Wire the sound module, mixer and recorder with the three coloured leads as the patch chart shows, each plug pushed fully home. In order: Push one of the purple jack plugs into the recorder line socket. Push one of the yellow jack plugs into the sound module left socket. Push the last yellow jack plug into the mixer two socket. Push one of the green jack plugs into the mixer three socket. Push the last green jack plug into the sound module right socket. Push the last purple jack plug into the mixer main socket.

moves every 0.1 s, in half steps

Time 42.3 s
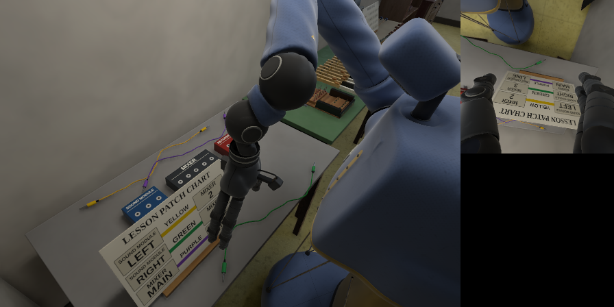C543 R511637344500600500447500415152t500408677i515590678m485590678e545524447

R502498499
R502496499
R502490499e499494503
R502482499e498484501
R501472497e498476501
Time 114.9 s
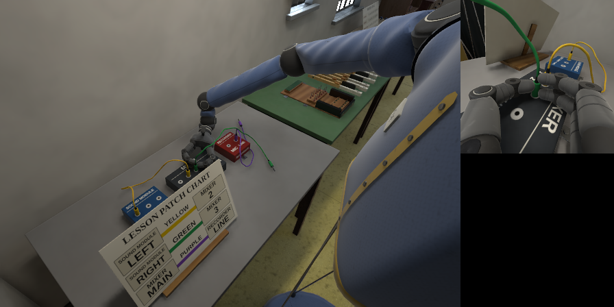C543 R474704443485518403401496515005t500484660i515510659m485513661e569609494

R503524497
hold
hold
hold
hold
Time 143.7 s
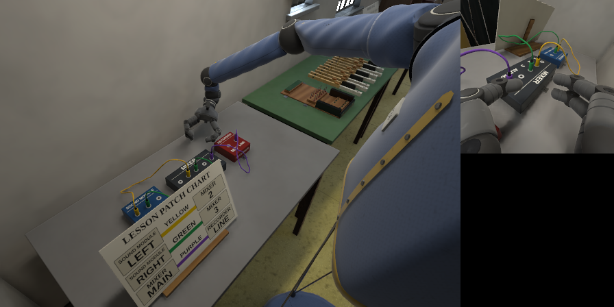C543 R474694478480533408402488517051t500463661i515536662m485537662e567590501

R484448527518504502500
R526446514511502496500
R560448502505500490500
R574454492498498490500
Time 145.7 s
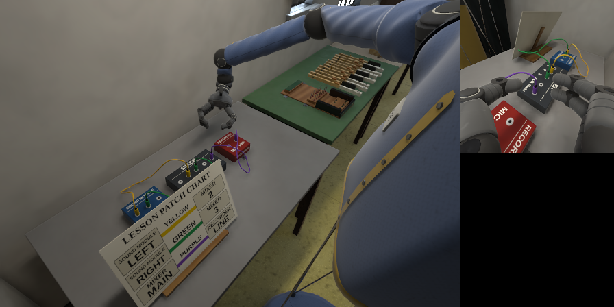C543 R492679479485538409401497515051t500463661i515536662m485536662e590579511

done
